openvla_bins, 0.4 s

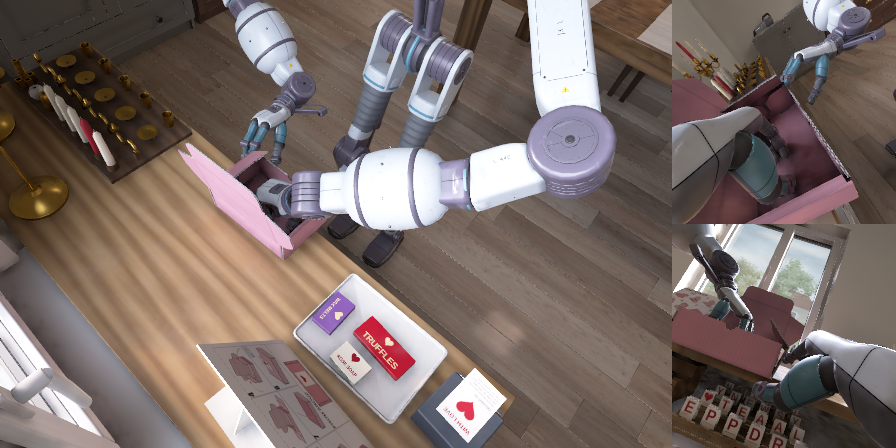R -209 -168 1247, -32 94 12, -42 -2 -91, 43, tips 61 39 150, 34 125 155, 9 79 154. L -131 -12 1123, -4 54 84, 77 55 -31, 28, tips 22 -33 152, 29 -81 153, 6 -83 153. Camera 1720, 6 -55 -83

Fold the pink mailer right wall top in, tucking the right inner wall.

131 132 100 119 152 124 99 128 128 128 119 130 126 128 128 128 128 128 128 128 128 128 76 128 128 128 128 128 128 128 128 128
